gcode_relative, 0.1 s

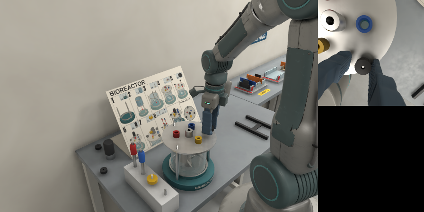R 346 -126 185, 0 0 -100, 32 -95 0, 36. Base. Camera -100 491 698, 67 -56 -49, -66 -75 -4

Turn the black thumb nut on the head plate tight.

G91 G1 X3.8 Y1.4 Z1.0 A0.0 B-0.2 C12.4 S36.4
